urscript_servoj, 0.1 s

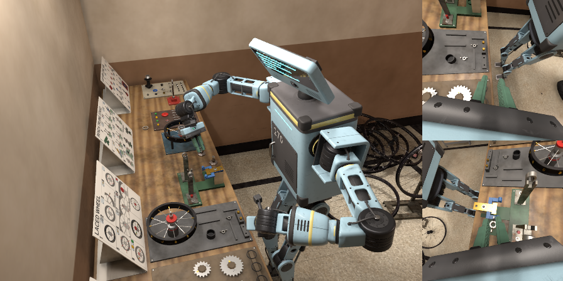R joints 91 54 -88 99 -61 76 -68, 416 -202 189, -23 52 -82, 95 32 -6, 15. L joints 99 83 -102 118 -57 70 -81, 307 307 178, -15 -59 -79, -96 27 -1, 23. Torso joints 516. Base. Camera 678 1087 1166, -19 -79 -58, -97 25 -1
servoj([1.5935, 0.9421, -1.5340, 1.7201, -1.0675, 1.3327, -1.1821]) # right
rq_move(221) # right
servoj([1.7314, 1.4531, -1.7830, 2.0565, -0.9991, 1.2235, -1.4058]) # left
rq_move(201) # left
set_torso([0.516])
set_base([0.000, 0.000, 0.0000])

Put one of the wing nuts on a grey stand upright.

servoj([1.5010, 0.9406, -1.5242, 1.5690, -1.0249, 1.4334, -1.5121]) # right
rq_move(255) # right
